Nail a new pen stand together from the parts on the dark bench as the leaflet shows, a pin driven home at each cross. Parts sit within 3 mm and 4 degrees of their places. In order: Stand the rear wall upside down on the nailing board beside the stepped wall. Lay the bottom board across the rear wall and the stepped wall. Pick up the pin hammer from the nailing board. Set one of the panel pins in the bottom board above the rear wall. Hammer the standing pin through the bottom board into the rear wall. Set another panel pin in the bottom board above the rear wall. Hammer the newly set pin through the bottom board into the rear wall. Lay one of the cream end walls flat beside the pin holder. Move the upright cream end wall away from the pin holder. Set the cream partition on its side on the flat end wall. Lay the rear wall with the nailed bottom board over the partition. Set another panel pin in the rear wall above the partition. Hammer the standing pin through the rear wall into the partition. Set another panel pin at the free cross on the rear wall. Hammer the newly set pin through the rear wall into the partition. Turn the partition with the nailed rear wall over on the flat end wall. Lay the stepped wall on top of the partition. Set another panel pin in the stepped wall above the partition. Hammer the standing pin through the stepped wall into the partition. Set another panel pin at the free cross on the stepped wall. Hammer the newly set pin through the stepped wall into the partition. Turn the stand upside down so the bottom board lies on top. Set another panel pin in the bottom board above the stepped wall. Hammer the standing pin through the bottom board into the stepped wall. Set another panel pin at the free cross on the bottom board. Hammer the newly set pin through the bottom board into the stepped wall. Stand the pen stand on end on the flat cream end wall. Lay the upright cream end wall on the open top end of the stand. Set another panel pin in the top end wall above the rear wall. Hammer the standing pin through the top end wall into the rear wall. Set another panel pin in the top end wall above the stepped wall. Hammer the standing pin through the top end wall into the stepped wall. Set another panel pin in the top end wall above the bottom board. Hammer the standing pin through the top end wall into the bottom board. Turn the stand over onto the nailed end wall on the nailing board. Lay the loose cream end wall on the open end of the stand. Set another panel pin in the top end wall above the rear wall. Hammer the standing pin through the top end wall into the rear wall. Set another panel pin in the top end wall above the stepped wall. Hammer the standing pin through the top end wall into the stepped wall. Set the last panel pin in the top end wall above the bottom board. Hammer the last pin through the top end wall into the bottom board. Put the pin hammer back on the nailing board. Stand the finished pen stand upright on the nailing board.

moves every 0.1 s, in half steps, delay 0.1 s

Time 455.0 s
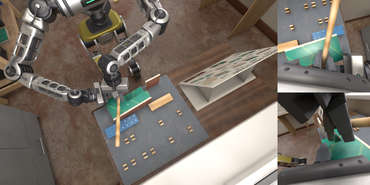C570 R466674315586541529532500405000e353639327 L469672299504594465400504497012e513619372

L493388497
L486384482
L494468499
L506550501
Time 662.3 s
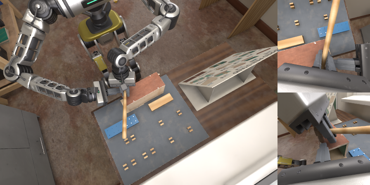C570 R468668313587540529531499405000e354638325 L474665306503593464400502498012e523617377

L496432503
L498454502
L500476502
L502510500
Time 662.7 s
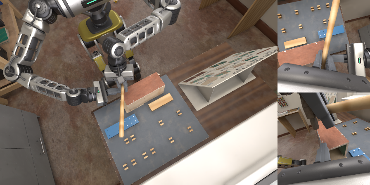C570 R468668313587540529532499405000e354638325 L474651307503593464400502498012e523610377

L508616498
L512688500
L502548502
L493394504
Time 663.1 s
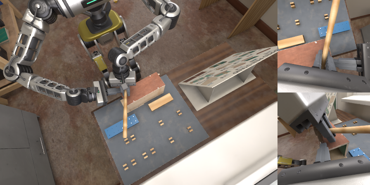C570 R468668313587541528531499405000e354638325 L475667306502593464400501498012e524619378

L494390489
L494470501
L500548500
L504566497
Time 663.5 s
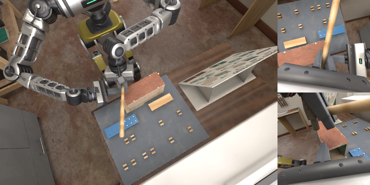C570 R468667313587540528531499405000e354638325 L474654307503593464400502498012e523612377

L502556498
L500540500
L500528500
L500518500
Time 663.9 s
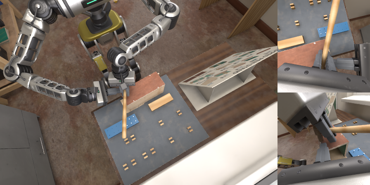C570 R468667313587540528531499405000e354638325 L474666306503593464400502498012e523618377

L500512500
hold
L502512500498500500500
hold
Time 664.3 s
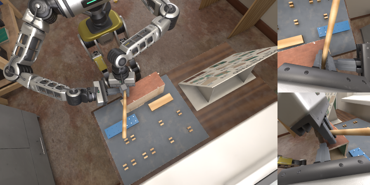C570 R468668313587541528531499405000e354638325 L474667306503593464400502498012e523619377

hold
L500492500
L500470500
L498438500
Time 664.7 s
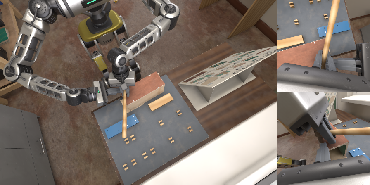C570 R468668313587540529531499405000e354638325 L474666306503593464400502498012e523618378

L496422503
L496432503
L498454502
L500476502
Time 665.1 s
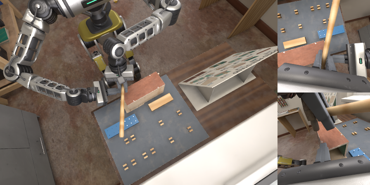C570 R468668313587540529532499405000e354638325 L474652307503593463400502498012e523612377

L502510500
L508616498
L512688500
L502548502
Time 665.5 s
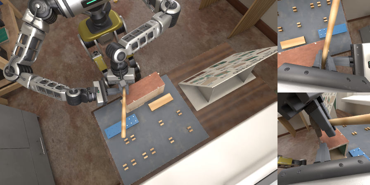C570 R468668313587540528531499405000e354638325 L475666307503593464400502497012e524615378

L494394501
L494390489
L495470503
L500548500
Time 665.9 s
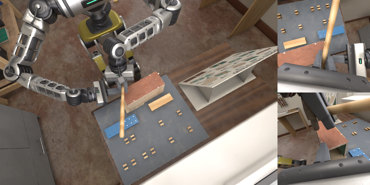C570 R468667313587540529532499405000e354638325 L474653307503593463400502498012e523612377

L503566495
L502558498
L502540500
L502528500
